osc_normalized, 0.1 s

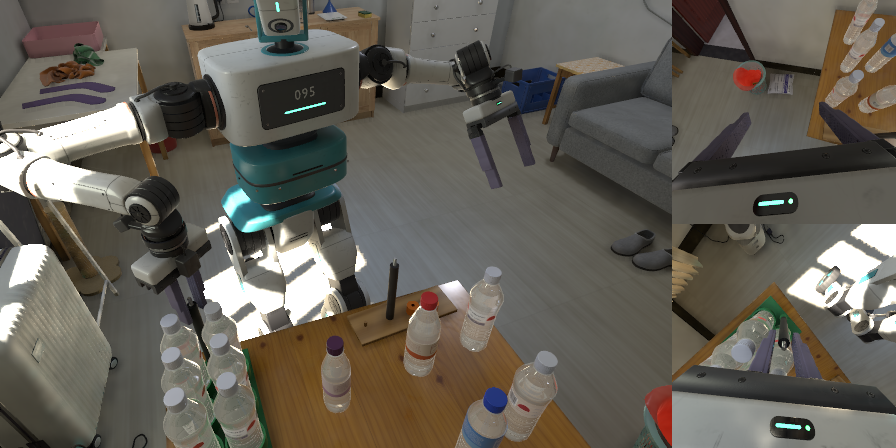R 316 -356 878, 0 0 -100, -50 87 1, 29. L 433 362 1010, 57 10 -82, 17 -98 0, 128. Base. Camera 912 -380 1496, -68 40 -62, 52 85 -2

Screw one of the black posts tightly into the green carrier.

[0.000, 0.000, 0.000, 0.000, 0.000, 0.000, 0.94, 0.000, 0.000, 0.000, 0.000, 0.000, 0.000, -1.00, 0.000, 0.000, 0.000]
